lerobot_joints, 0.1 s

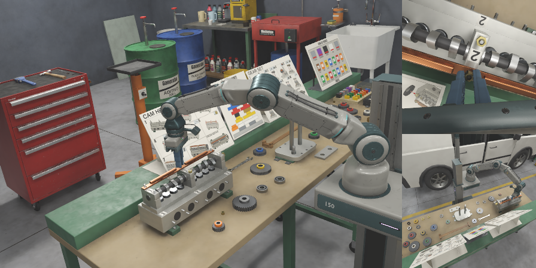R joints 50 55 -25 58 21 72 -7, 371 -587 189, 0 1 -100, 91 41 0, 12. Torso joints 570. Base. Camera 1279 485 906, -64 -66 -40, -69 72 -9
{"j1.pos": 50.4, "j2.pos": 54.7, "j3.pos": -25.2, "j4.pos": 58.0, "j5.pos": 21.5, "j6.pos": 71.7, "j7.pos": -7.0, "grip.pos": 11, "t1.pos": 569.6, "forward.pos": 0.0, "left.pos": 0.0, "turn_left.pos": 0.0}

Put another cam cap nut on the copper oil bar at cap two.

{"j1.pos": 48.1, "j2.pos": 55.8, "j3.pos": -30.6, "j4.pos": 57.9, "j5.pos": 26.4, "j6.pos": 72.6, "j7.pos": 20.7, "grip.pos": 0, "t1.pos": 569.6, "forward.pos": 0.1, "left.pos": 0.0, "turn_left.pos": 0.0}
